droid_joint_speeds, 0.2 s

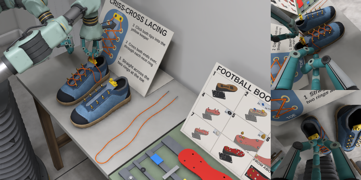R joints 110 -11 -108 35 -99 116 -56, 594 60 159, -1 0 -100, -47 -88 0, 0, tips 0 -4 145, 7 7 146, -7 6 146. L joints 80 58 -68 121 -106 64 -111, 500 132 141, 37 -67 -64, -90 -43 -7, 21, tips 0 -28 103, 12 -7 146, -12 -7 147. Torso joints 203. Base. Camera 423 -1027 1000, 22 68 -70, 95 -31 0

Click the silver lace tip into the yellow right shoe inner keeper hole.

[0.00, 0.02, 0.01, 0.04, 0.00, -0.01, 0.03, 0.97, 0.000, 0.000, 0.000, 0.000, 0.000, 0.000, 0.000, 0.000, 0.000, 0.00, -0.01, 0.00, 0.00, 0.00, 0.00, 0.00, 0.85, 0.000, 0.000, -0.010, 0.000, 0.000, 0.000, 0.000, 0.000, 0.000, 0.000, 0.000, 0.000, 0.00]
